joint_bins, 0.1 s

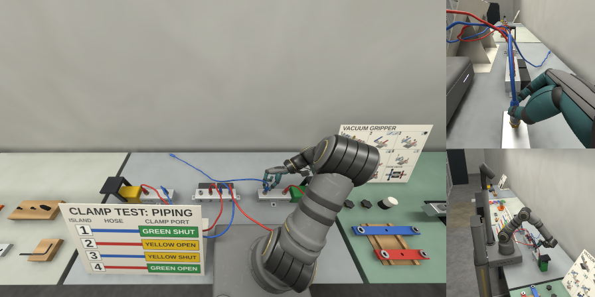R joints 33 32 3 110 35 84 -98, 317 -36 104, -59 32 -74, 44 90 4, 2, tips 13 29 104, 13 49 105, 6 38 52. Torso joints 580. Base. Camera 18 158 700, 66 0 -75, -1 -100 0

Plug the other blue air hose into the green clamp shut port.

128 128 128 128 128 128 128 1 128 128 128 128 128 128 128 128 128 128 128 128 128
